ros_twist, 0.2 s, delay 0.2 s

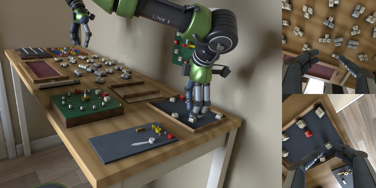R 459 -373 863, 0 0 -100, -43 -90 0, 29, tips 0 -24 145, 12 23 147, -12 23 146. L 377 261 955, 0 -1 -100, 26 -97 1, 50, tips 0 34 145, 12 -34 146, -12 -33 147. Base. Camera -10 -746 1129, 56 74 -37, 81 -58 6

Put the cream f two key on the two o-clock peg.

right_twist: {linear: {x: -0.003, y: 0.003, z: -0.037}, angular: {x: 0.00, y: 0.00, z: 0.00}}
right_gripper: {position: 0.015}
right_thumb: {thumb_x: 0.000, thumb_y: 0.016, thumb_z: 0.000}
right_index: {index_x: 0.000, index_y: -0.013, index_z: 0.002}
right_middle: {middle_x: 0.000, middle_y: -0.015, middle_z: 0.000}
left_twist: {linear: {x: 0.000, y: 0.000, z: 0.000}, angular: {x: 0.00, y: 0.00, z: 0.00}}
left_gripper: {position: 0.050}
left_thumb: {thumb_x: 0.000, thumb_y: 0.000, thumb_z: 0.000}
left_index: {index_x: 0.000, index_y: 0.000, index_z: 0.000}
left_middle: {middle_x: 0.000, middle_y: 0.000, middle_z: 0.000}
cmd_vel: {linear: {x: 0.000, y: 0.000}, angular: {z: 0.00}}
